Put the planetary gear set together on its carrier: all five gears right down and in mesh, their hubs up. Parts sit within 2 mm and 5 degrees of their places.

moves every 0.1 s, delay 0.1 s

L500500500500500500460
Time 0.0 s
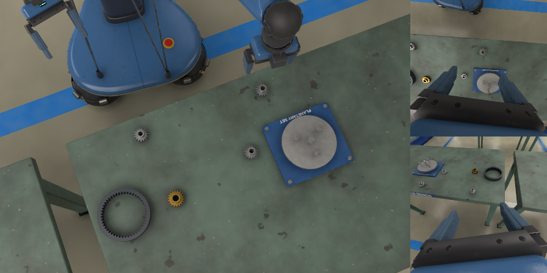C576 R414792377544560434423488437094e352746486 L538785365500600500596500527094e501751431

R501501496 L497501497499497501460
R502503490501499500500 L493504493498492502460
R505506479503498500500 L485509484495483504500
R509511467505497500500 L476514474492472506472
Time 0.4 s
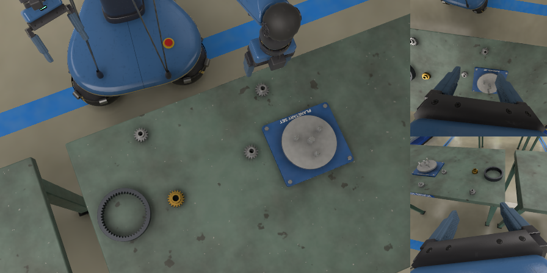C576 R415794372545562436424489436094e357750483 L535787361497600496591504540066e500752431

R511514457507496500500 L470518466490464509500
R512515451507495500500 L466521461489460511500
R512515451507495500500 L464521460490458514500
R511514456507495500500 L463521460490457516500
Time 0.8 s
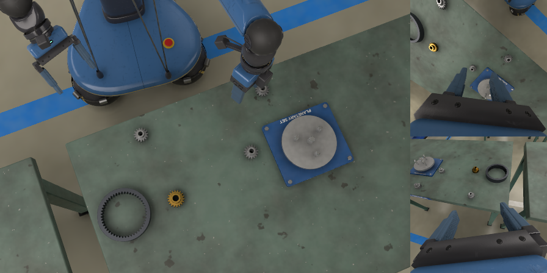C576 R420800354549567444428495431094e367758467 L523795347490597480559522578053e497753431

R508510466505496500500 L464520461491457519500
R505506478503498500500 L464520461492458522500
R502503490502499500500 L464519461493459525500
R501500497 L463519461495459527500
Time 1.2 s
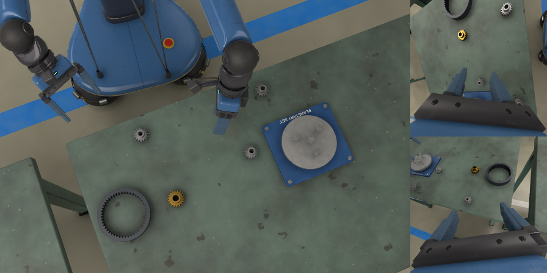C576 R423804341552571452432500427094e374763447 L505805327481588457483540590053e492752429

L463519461496460529500
L464518461497462531500
L467517464498465531500
L470515466498468529500
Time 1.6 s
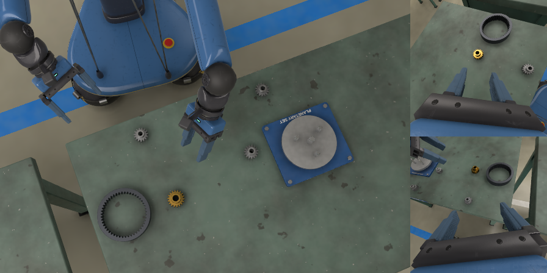C576 R423804341552571452432500427094e374763447 L490813310473575440423521561053e489748421

L477512474498475523500
L486508484499483515500
L493504492499491508500
L497501497499497503500
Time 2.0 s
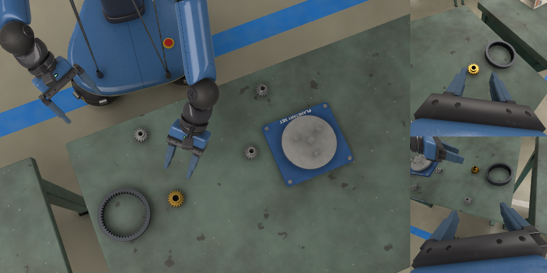C576 R423804341552571452432500427094e374763447 L483818302473567431407500536053e488744414

hold
hold
hold
L500499500
hold
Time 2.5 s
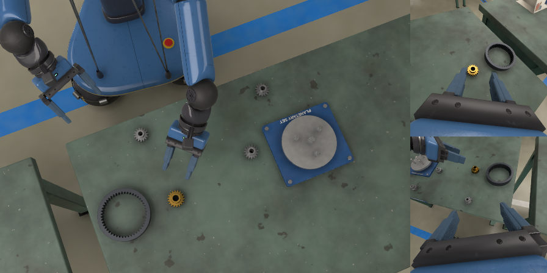C576 R423804341552571452432500427094e374763447 L483817302473567431407500536053e488744414

Re500504500 Le500506503
Le499510504
Re500508500 Le499512505
Re500509500 Le499513505
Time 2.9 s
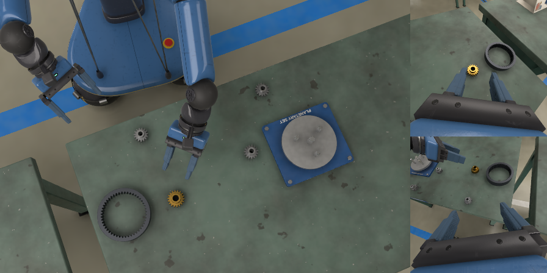C576 R423804341552571452432500427094e374765447 L483817302473567431407500536053e487747415

R500499500e500511500 Le499515506
Re500512499 Le499516506
Re500513499 Le499517506
R500499500e500515498 L500499500e499519506
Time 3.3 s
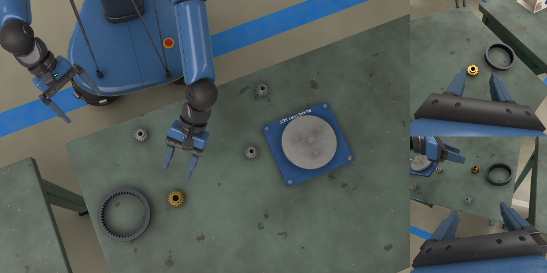C576 R423804341552571452432500427094e374770446 L483817302473567431407500536053e487754418

Re500517498 Le499520505
Re501518497 L500499500e499521505
Re501519496 Le499521504
R500499500e501520496 Le499522504
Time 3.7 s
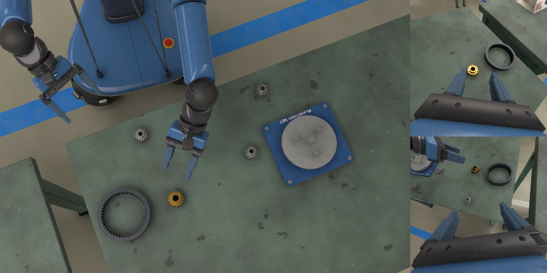C576 R423804341552571452432500427094e374778445 L483817302473567431407500536053e487763420

Re501520495 Le500522503
Re501520495 Le500522502
Re501520494 Le500521501
Re502520493 Le500521501
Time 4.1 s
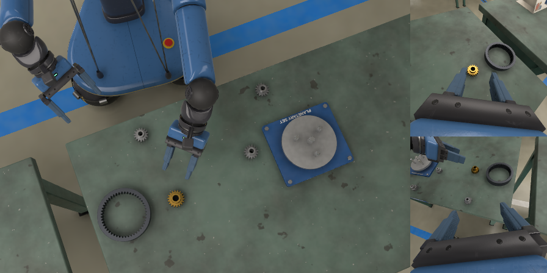C576 R423804341552571452432500427094e375787443 L483817302473567431407500536053e486773421

Re502520492 Le500520500
Re502520492 Le500520500
Re502520491 Le500519499
Re502520490 Le500519498
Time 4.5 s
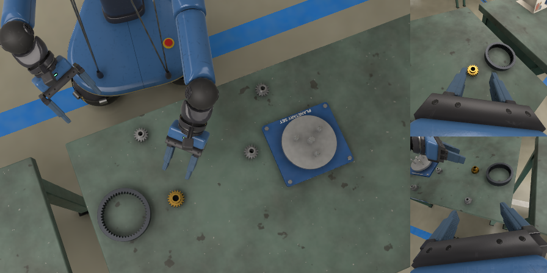C576 R423804341552571452432500427094e375793441 L483817302473567431407500536053e486780422

Re502520490 Le500519498
Re503520489 Le500519498
Re503520488 Le500519497
Re503520487 Le500518497
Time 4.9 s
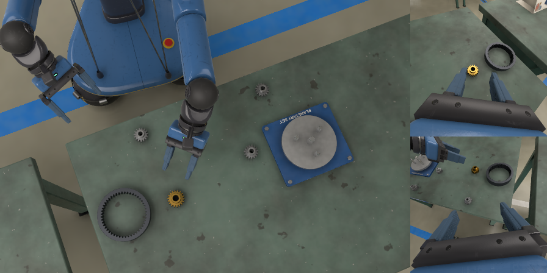C576 R423804341552571452432500427094e377805435 L483817302473567431407500536053e487790421

Re503519487 Le501518496
Re503519486 Le501518496
Re503519485 Le501518496
R500500500e504519485 Le501517495
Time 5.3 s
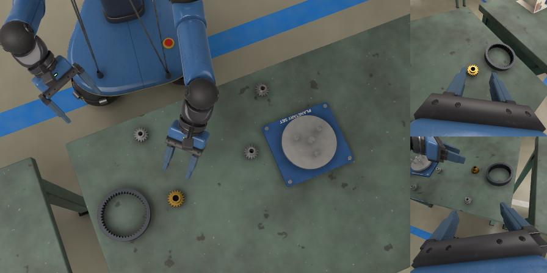C576 R423804341552571452432500427094e378813429 L483817302473567431407500536053e487798419

Re504518484 Le501517495
Re504516485 Le501515495
Re503513487 Le501513496
Re503511489 Le500510496
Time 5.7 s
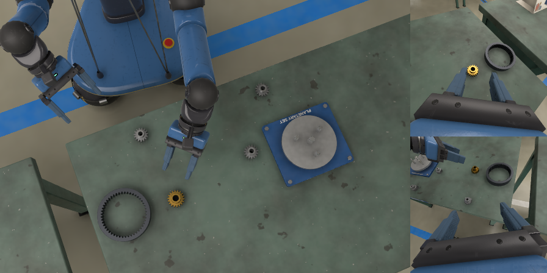C576 R423804341552571452432500427094e380820423 L483817302473567431407500536053e487805417

Re502509491 L500500500e500509497
R500501500e502508492 Le500507497
Re502506494
hold
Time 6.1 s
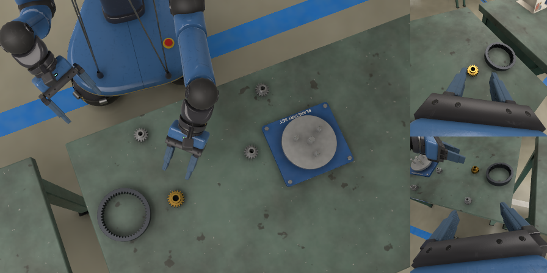C576 R423804341552571452432500427094e381824419 L483817302473567431407500536053e487808416

Re501503496 Le500504499
hold
hold
L500500500
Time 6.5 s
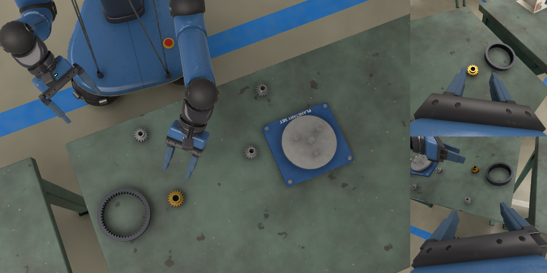C576 R423804341552571452432500427094e381824418 L483817302473567431407500536053e487809415

hold
hold
L499505497
L499512492
L498522485
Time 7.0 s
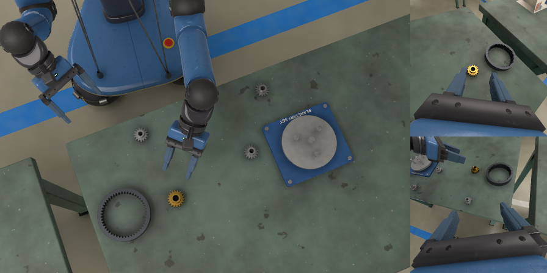C576 R423804341552571452432500427094e381824418 L483819301473567431407500536053e487809415

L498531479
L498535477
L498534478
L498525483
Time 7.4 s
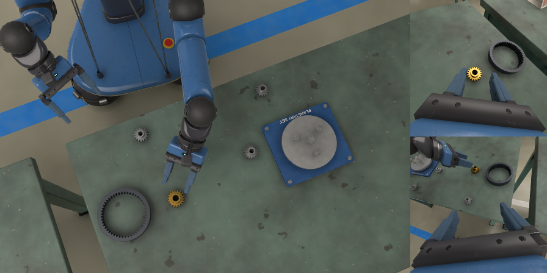C576 R423804341552571452432500427094e381825418 L482833292473567431407500536053e487805410

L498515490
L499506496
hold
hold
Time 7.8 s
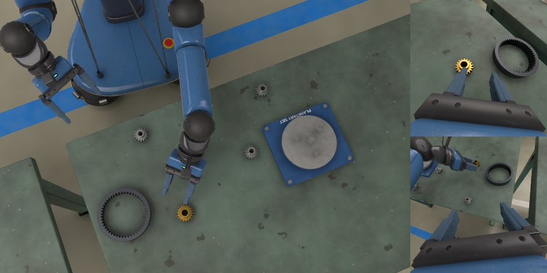C576 R423804341552571452432500427094e381825418 L482838288473567431407500536053e487803408

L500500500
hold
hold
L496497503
